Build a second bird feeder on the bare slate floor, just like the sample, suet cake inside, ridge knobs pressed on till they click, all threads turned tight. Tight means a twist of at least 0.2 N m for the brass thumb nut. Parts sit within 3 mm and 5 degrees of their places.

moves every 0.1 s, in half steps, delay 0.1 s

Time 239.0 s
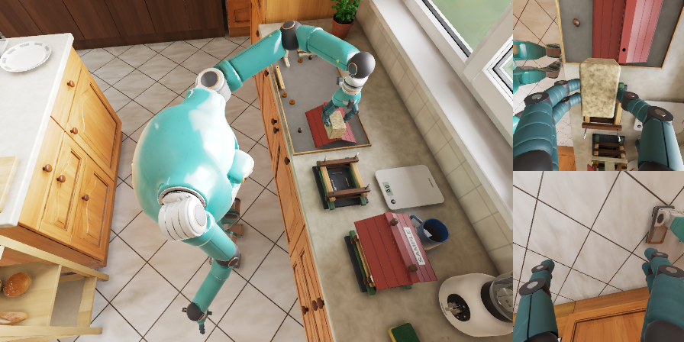C560 R436862265501600500508500600126t500425646i512574647m488574647e469753310 L569689409495600500599505513046t500532645i512469647m488469646e528647468

L532534384
L530546392
L528566405
L521580430
L513588462
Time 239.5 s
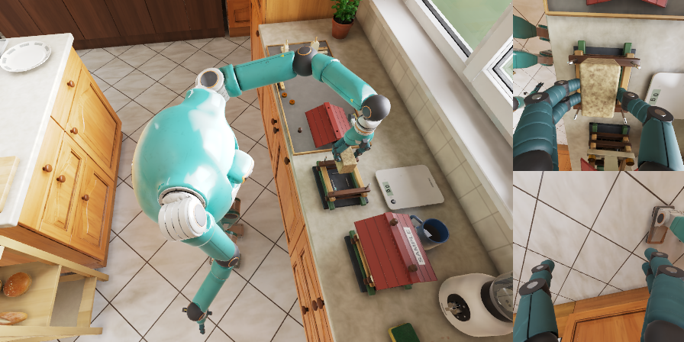C560 R436862265500600500508500600126t500425646i512574647m488574647e469752310 L576701379495600500599505513046t500532645i512469647m488469646e538652441

L505578485499498498500
L501558497
L498534501
L499514503
L500502500
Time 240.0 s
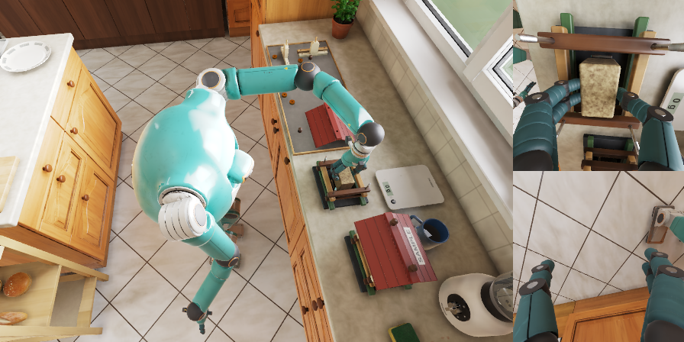C560 R436862265501600500508500600126t500425646i512574647m488574647e469753310 L578719374495600500599505514046t500532645i512469647m488469646e540662437

hold
hold
L501498497496502500500
L502498496493502500500
L503502501490502499500
L500504504487500498500
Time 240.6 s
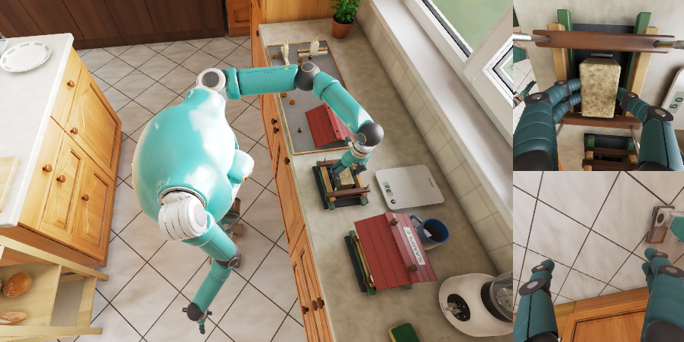C560 R436862265501600500508500600126t500425646i512574647m488574647e469753310 L578719373495600497599505513046t500532645i512469647m488469646e540662437

L499506505
L499504505
L499502505
L499500505503500501500
L500502500507500500500
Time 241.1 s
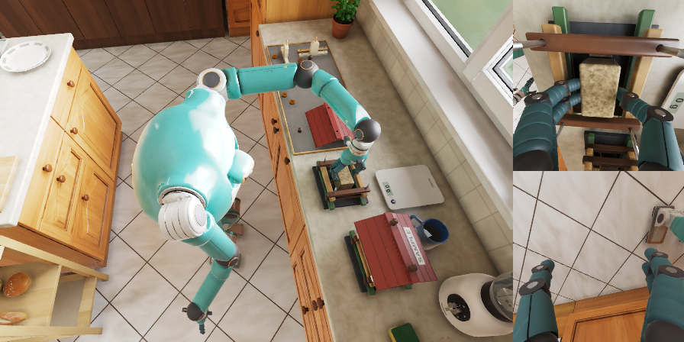C560 R436862265501600500508500600126t500425646i512574647m488574647e469753310 L578721374496600491599505512046t500532645i512469647m488469646e539664442

L501502495510500501500
L500504493513500502500
L499504491513500502500
hold
hold
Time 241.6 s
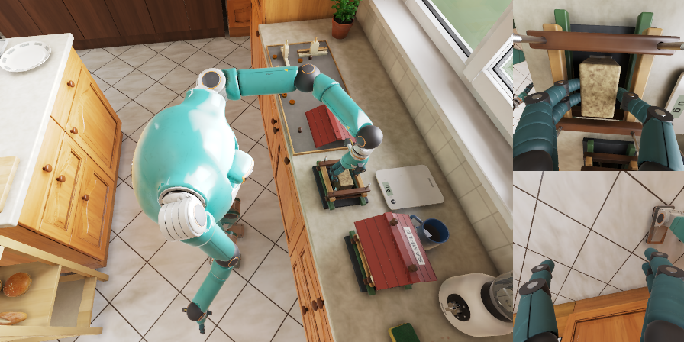C560 R436862265501600500508500600126t500425646i512574647m488574647e469753310 L578722373495600500599505513046t500532645i512469647m488469646e540663436

hold
hold
L500500500t500490498i500508498m500508499
Lt500496500i500503500m500503500
Lt500501500i500499500m500499500
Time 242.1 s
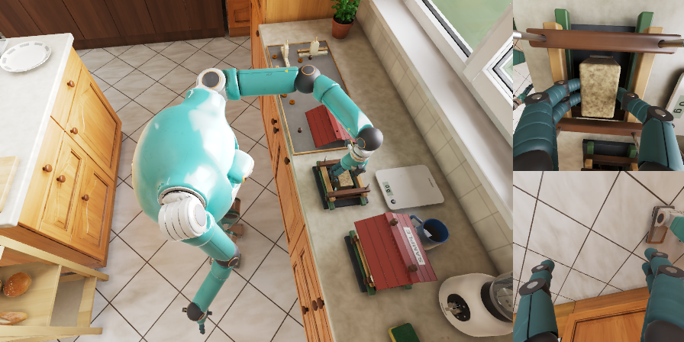C560 R436862265501600500508500600126t500425646i512574647m488574647e469753310 L578722373495600501599505513046t500532645i512469647m488469647e540663435

Lt500502500i500498500m500498500
Lt500503500i500497500m500497500
Lt500504500i500496500m500496500
hold
hold
L500496500
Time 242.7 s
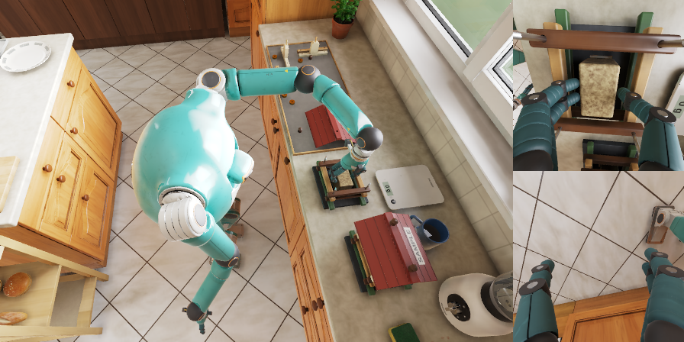C560 R436862265501600500508500600126t500425646i512574647m488574647e469753310 L578722373495600501599505513055t500537646i512464647m488464647e540663435

L502474499i500499499
L499446503
L492422521
L483412547
L472422579499500503500
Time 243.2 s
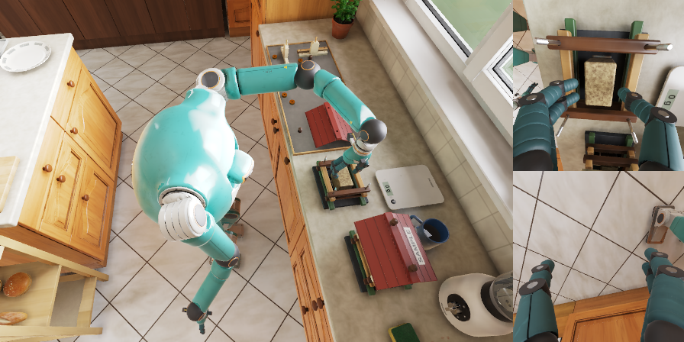C560 R436862265501600500508500600126t500425646i512574647m488574647e469753310 L577712375495600501599505513057t500538646i512463646m488464647e539658437

L464442605499500505500
L460458618
L461466623500500504500
L467474626501500506500
L475482628500500507500e444490595
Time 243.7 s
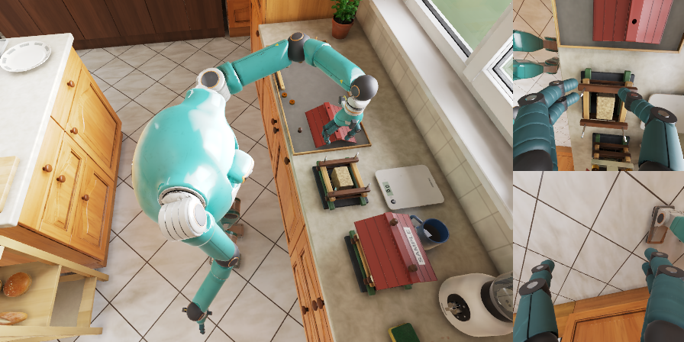C560 R436862265501600500508500600126t500425646i512574647m488574647e469753310 L568696402493600500599507513057t500538646i512463646m488463647e532650463

L484492632499500505500
L492498632499500505500
L493504631
L491508631500500504500
L481512629500500504500
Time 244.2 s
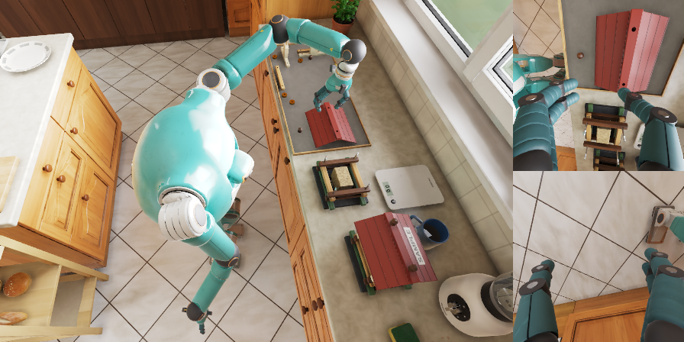C560 R436862265501600500508500600126t500425646i512574647m488574647e469753310 L565694438489599499598511513057t500538646i512463646m488463647e516650487

L468516628500500504500
L459520624
L455524621499500503500
L451528619500498504500
L448532616500498504500
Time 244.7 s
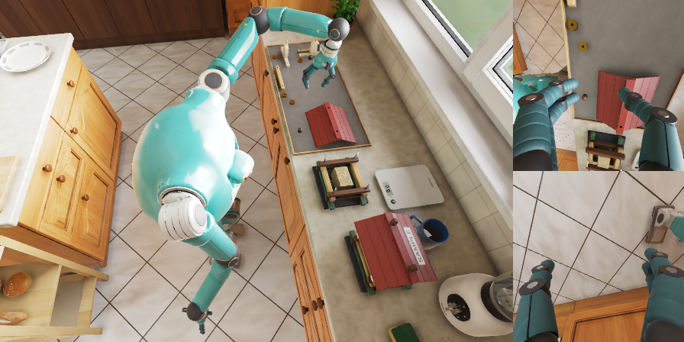C560 R436862265501600500508500600126t500425646i512574647m488574647e469753310 L556699472485599498598515513057t500538646i512463646m488463647e497651502

L443540612500500504500
L439546605499500503500
L433554599499500503500
L432558593499500503500
L437558586500500504500
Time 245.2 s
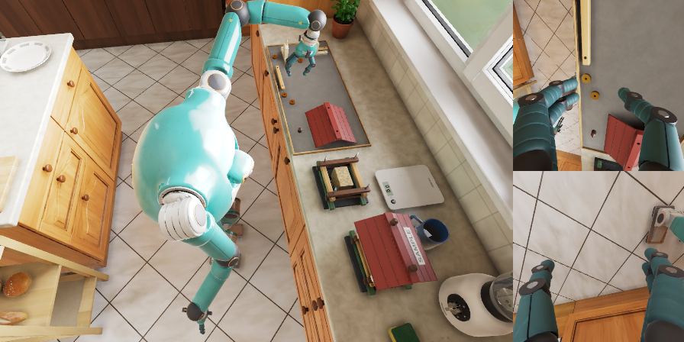C560 R436862265501600500508500600126t500425646i512574647m488574647e469753310 L541710502482598497597519513057t500538646i512463646m488463647e477649509

L443552577
L455540561
L467528542500498500500
L483514522
L495504507501500502500
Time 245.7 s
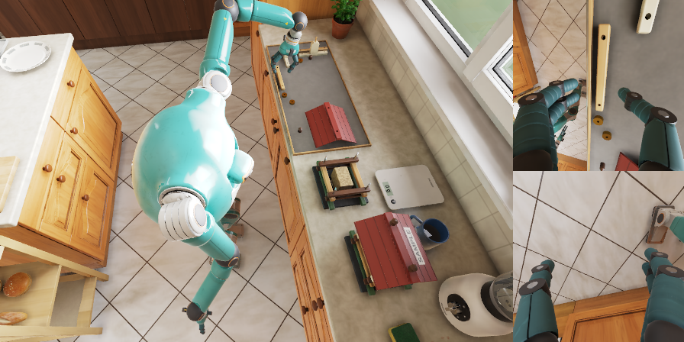C560 R436862265501600500508500600126t500425646i512574647m488574647e469753310 L527723521479598497597521514057t500538646i512463646m488463647e468647510

hold
hold
L499518498t500491500i500508500m500509500
L497534499t500488500i500512500m500512500
L497538499t500488500i500512500m500512500
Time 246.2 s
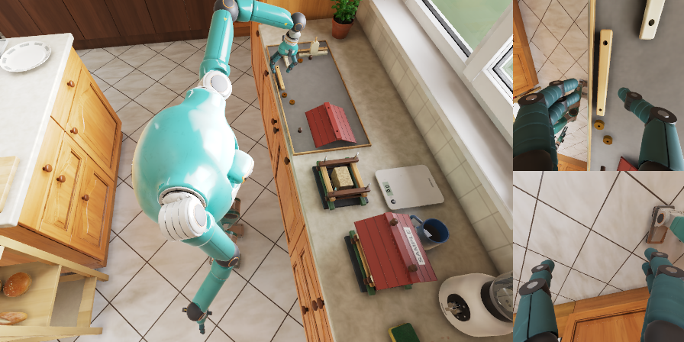C560 R436862265501600500508500600126t500425646i512574647m488574647e469753310 L526725522479598497597521514054t500536646i512464646m488465647e468647510

L499534498t500498499i500501500m500502499
L500528500t500493498i500504499m500505499
L500520500t500499500i500501500m500501500
L500510500t500494499i500505499m500505499
Lt500491498i500507499m500507499
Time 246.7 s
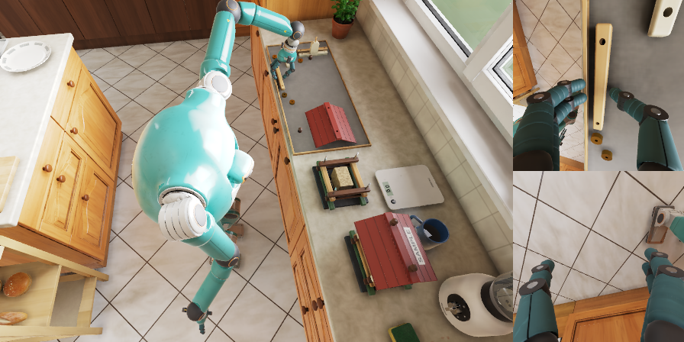C560 R436862265501600500508500600126t500425646i512574647m488574647e469753310 L526733522479598497597522514031t500524645i512474646m488476646e470649510

Lt500488497i500509498m500510498
Lt500490497i500508498m500509498
Lt500507502i500498501m500496501
Lt500503502i500499501m500499501
Lt500492498i500506499m500507498
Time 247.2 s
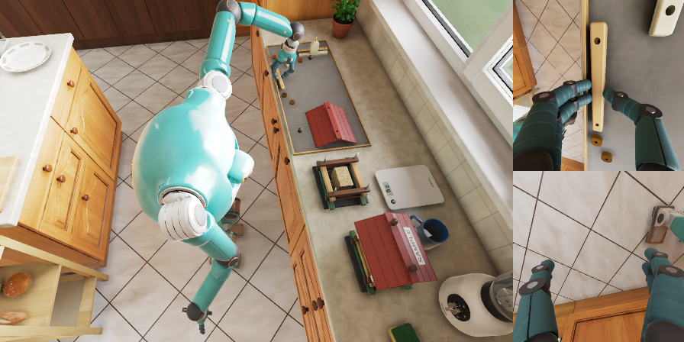C560 R436862265501600500508500600126t500425646i512574647m488574647e469753310 L526734522479598497597522514016t500516643i512481645m488483645e470649510

Lt500480491i500515495m500516494
Lt500478490i500517494m500518493
L500496500i500516494m500517494
L501482497
L504468491
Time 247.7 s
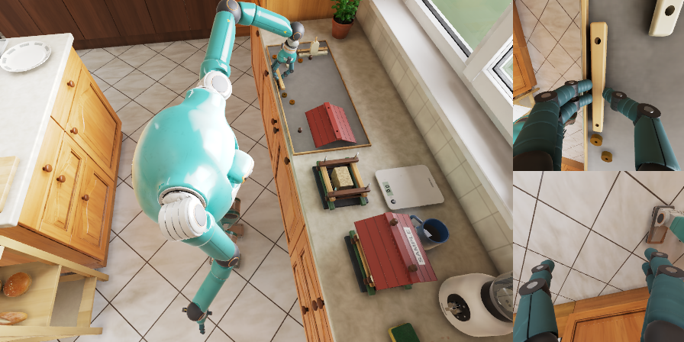C560 R436862265501600500508500600126t500425646i512574647m488574647e469753310 L526733522479598497597522514012t500513643i512483645m488484645e470649510

L511464468
L520468442m500517493
L527476424
L531484415
L528490421
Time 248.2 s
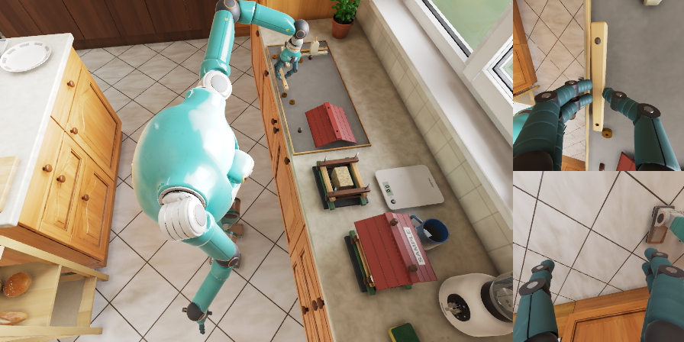C560 R436862265501600500508500600126t500425646i512574647m488574647e469753310 L530725511479598497597521514012t500514643i512484645m488485645e470648510

L521492437
L511496463
hold
hold
L501500502
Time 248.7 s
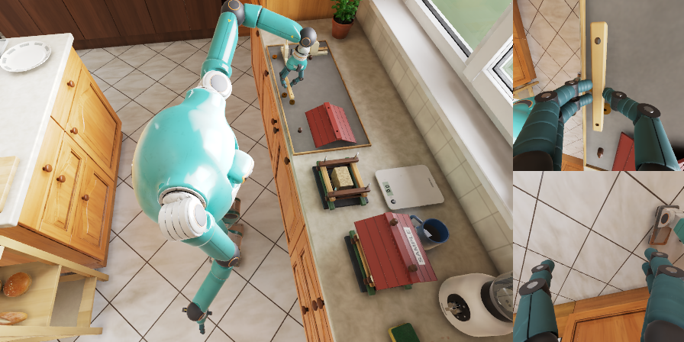C560 R436862265501600500508500600126t500425646i512574647m488574647e469753310 L534723497479598497597521514012t500514643i512484645m488485645e475649510

hold
B501504498
B503510496
B505517493
B507523490
